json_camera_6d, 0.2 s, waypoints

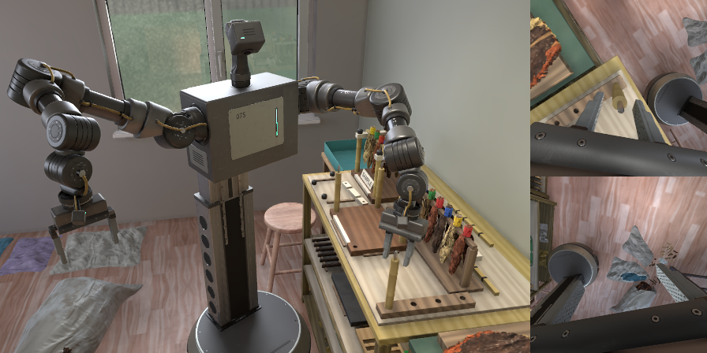R -414 168 1002, 3 89 46, -80 30 -53, 110. L 350 216 1131, -10 95 31, -79 -26 55, 46. Camera 931, -3 -89 -46
{"right": {"position": [-0.414, 0.168, 1.002], "rotation": [0.606, 0.348, -0.715, -0.795, 0.298, -0.528], "gripper": 0.110}, "left": {"position": [0.350, 0.216, 1.131], "rotation": [-0.602, 0.186, -0.777, -0.792, -0.263, 0.551], "gripper": 0.046}}

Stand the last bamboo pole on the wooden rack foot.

{"right": {"position": [-0.415, 0.168, 1.002], "rotation": [0.606, 0.349, -0.715, -0.795, 0.298, -0.528], "gripper": 0.110}, "left": {"position": [0.349, 0.244, 1.145], "rotation": [-0.602, 0.184, -0.777, -0.792, -0.261, 0.551], "gripper": 0.046}}
